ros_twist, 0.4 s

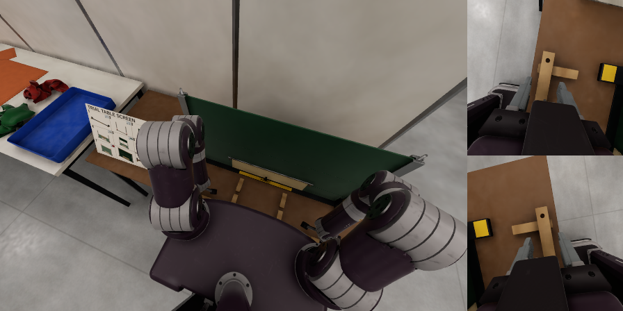R 213 -341 802, -1 -42 -91, -100 1 0, 52. L 212 340 801, 0 42 -91, 100 0 0, 52. Base. Camera 4 24 1688, 47 18 -86, 35 -93 0

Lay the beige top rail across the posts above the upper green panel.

right_twist: {linear: {x: -0.003, y: -0.009, z: -0.085}, angular: {x: 0.00, y: 0.00, z: 0.00}}
right_gripper: {position: 0.052}
left_twist: {linear: {x: 0.000, y: 0.009, z: -0.082}, angular: {x: 0.00, y: 0.00, z: 0.00}}
left_gripper: {position: 0.052}
cmd_vel: {linear: {x: 0.000, y: 0.000}, angular: {z: 0.000}}
